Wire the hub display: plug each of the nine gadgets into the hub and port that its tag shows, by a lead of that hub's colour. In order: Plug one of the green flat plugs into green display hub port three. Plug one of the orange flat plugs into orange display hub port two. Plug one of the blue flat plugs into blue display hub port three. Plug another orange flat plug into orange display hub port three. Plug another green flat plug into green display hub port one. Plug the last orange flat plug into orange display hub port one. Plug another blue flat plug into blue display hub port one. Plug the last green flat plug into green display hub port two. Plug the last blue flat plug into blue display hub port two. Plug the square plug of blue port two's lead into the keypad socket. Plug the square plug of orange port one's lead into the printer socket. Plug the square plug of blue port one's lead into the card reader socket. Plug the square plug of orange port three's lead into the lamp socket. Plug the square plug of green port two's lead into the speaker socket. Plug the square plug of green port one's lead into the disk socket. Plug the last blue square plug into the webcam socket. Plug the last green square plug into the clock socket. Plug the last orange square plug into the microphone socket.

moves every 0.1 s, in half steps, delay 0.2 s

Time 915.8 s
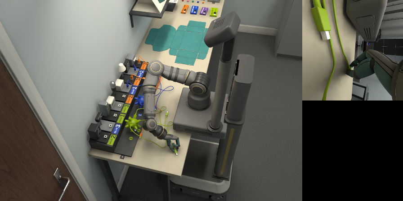C550 R505867465517580442596499528001t512530604i513549606m506537558e483792551

R501446502t501508498i501491498
R501430502m500500498
R500430503m500500498
R500442503
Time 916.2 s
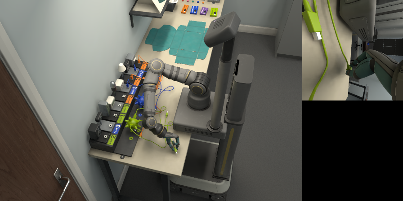C550 R505861465517580442596499528002t512529604i513549606m506537555e484789552

R500462503
R501480502
hold
hold
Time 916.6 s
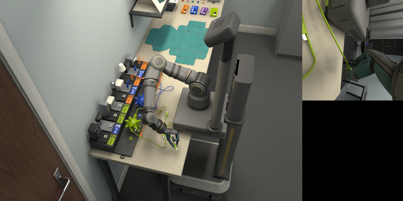C550 R505853465517580442596499528002t512529605i513549606m506537554e486784554

hold
R494470502503504498500
R487438502508512494500
R471396504517530485500
R454368504526548478500
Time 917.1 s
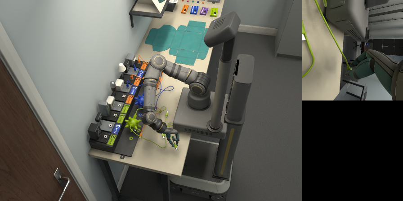C550 R505852465517580442596499527002t512529605i513549606m506537554e486784554

R433358507532566472500t502510497i502490496m500501499
R417364508536576469500t502512496i502488495
R401390510538584470500t502514495i502487494
R387420511538588470500t502515494i503486494
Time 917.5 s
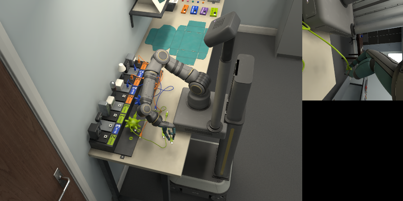C550 R498834466513585449599488506002t512529605i513549606m506537553e492776557

R376450513536590474500t502516494i503484494
R372472514534592478500t502518493i503482492
R369486514533594484500
R369494514531594488500t502517494
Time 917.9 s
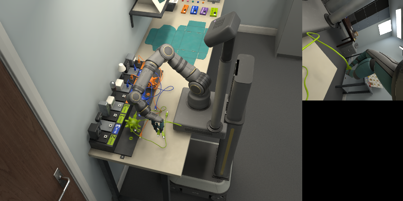C550 R482820468507592463588477458002t513530604i515549606m506538553e497768558

R367496515529596492500
R365498514526596496500t505517494
R359502516526598501500
R353508515525598504500
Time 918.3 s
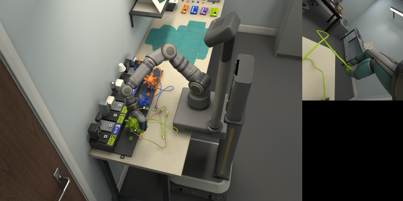C550 R461819470500598478553482417001t511530604i517548605m506538553e500764554

R350528518522596506500t506517493
R356552516517588510500
R380580515514568512500t507518493i499482492
R412598515510548510500
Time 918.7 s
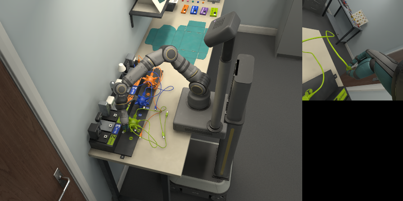C550 R439820473493600494504494400001t511530604i518548605m506538553e500761547

R444596511506528508500
R467584509
R482558506
R491536504t506515495i499484494
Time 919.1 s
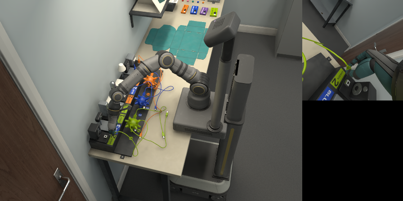C550 R422833476488599503472500404001t513530604i517549606m506538553e495765541

R497518502t504510497i498489496
R500508503t502508498i498491497
hold
Ri501492497
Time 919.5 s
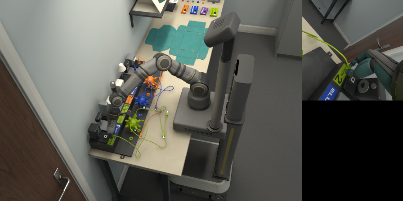C550 R420841476487599504470500405002t516529604i514549606m506538553e493768541

Rt499509497
hold
hold
hold
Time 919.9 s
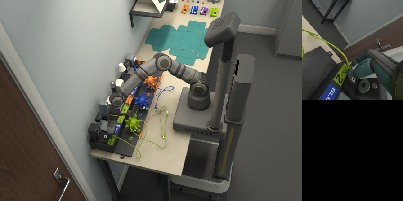C550 R420841476487599504470500404003t516529605i513549606m506538553e493768541

R489506505
R480510507499498498500t500509497i502490497
R480512507t499509497
R486506505
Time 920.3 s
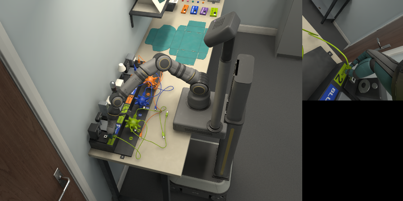C550 R419842476487599504470500404002t515529604i513550606m506538553e493769541

R491496504
R491490504
R489486505
R485486506
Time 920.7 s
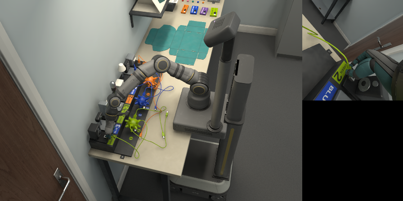C550 R417843477487599504471500404002t514529604i514550606m506538553e491771541

R483486507t499510497i501488496
R481488509t500512496i502486495
R481490509t500514495i502485494
R480492507t499509497i501490497
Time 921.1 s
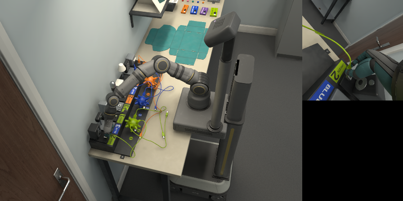C550 R415841478488599504471500404002t515529604i514549606m506538553e490772540

R482494506
R480496507
hold
hold
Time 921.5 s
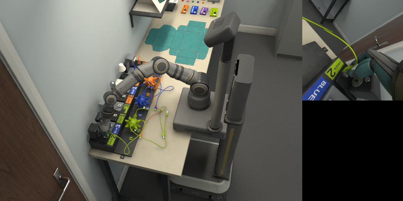C550 R412840479487599504471500404002t514529604i513549606m506538553e489774540

Rt500510497i502489496
hold
hold
hold
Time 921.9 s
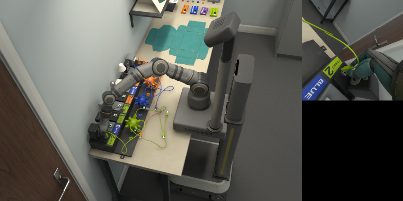C550 R410840479487599504471500404002t513529604i513549606m506538553e488775539

hold
R506494501
R510490500499500506500t500509498i501490497
R509482506492494523500t500508498i501491497
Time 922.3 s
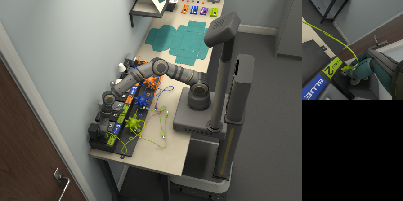C550 R410840479487599504471500404002t513529604i513549606m506538553e488775539

R507478510483488542500
R503484515481484549500m500500501
R502490513483486545500t500508498i501492498
R501496509490492530500m500499502
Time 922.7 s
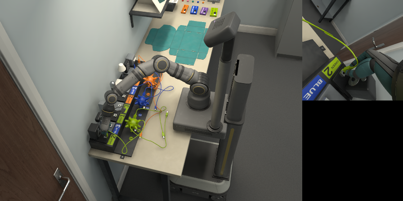C550 R411838479478598500474494404003t513528605i513549606m506538553e491772543

hold
Rt501507498
R501498502498498501500
hold
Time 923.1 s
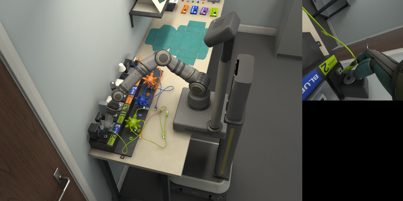C550 R411836480460591492482483403002t513529605i513549606m506537554e493771552

hold
R501500502
hold
hold
